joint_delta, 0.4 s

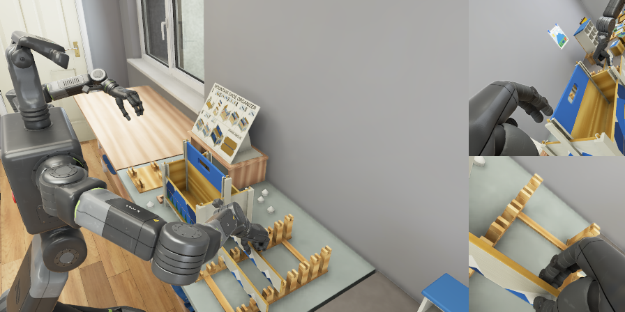R joints 84 64 -110 104 45 -43 64, 490 -324 924, 0 1 -100, 100 0 0, 3, tips 15 37 123, 23 55 125, 7 55 124, -9 40 60, -20 38 55. L joints 109 103 -99 111 145 -61 -62, 335 354 1184, 25 -43 -87, -43 76 -50, 60, tips 15 -9 124, 24 -84 125, 6 -84 125, -10 -40 66, -21 -39 60. Torso joints 386. Base. Camera -2 -944 1719, 48 73 -49, 85 -53 4

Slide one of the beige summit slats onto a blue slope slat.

R640531531576645373418497t503522490i498488495m499489494r500500499l501500500 L501500502500500499502499t500499500i500500500m500500500r500500500l500501499 T499 B500500500
